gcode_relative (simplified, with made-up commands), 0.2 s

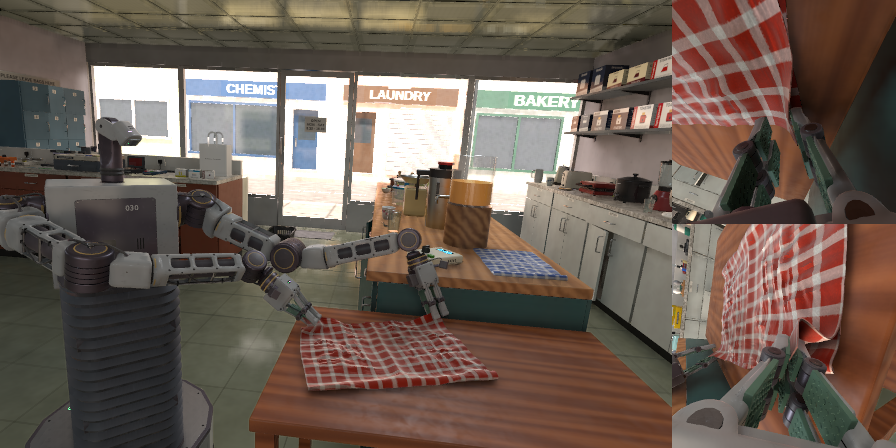R 533 434 789, 63 54 -56, -42 -37 -83, 2. L 678 785 796, 47 14 -87, -84 38 -40, 24. Camera 1437 -129 1295, -80 56 -21, 56 83 5

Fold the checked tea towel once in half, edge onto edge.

T1 G91 G1 X0.0 Y0.0 Z0.0 A0.0 B0.0 C0.0 S0.2
T2 G91 G1 X-6.6 Y0.6 Z14.2
